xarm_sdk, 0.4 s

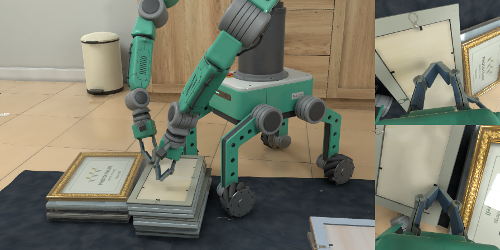R 412 -66 142, -3 42 -91, 82 -51 -26, 0. L 453 113 165, 29 -21 -93, 76 -54 36, 0. Base. Camera 881 1209 774, -41 -84 -35, -90 44 -3
right.set_servo_cartesian([411.9, -65.9, 141.7, -163.9, -19.3, 52.3])
right.set_gripper_position(0)
left.set_servo_cartesian([452.8, 112.7, 165.0, 159.0, -0.2, 54.5])
left.set_gripper_position(0)
base.move(0.0, 0.0, 0.0)

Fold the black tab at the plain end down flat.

right.set_servo_cartesian([410.3, -67.0, 135.7, -164.0, -19.3, 52.4])
left.set_servo_cartesian([397.4, 39.8, 169.9, 158.9, -0.1, 54.5])
base.move(0.2, 0.1, 0.0)
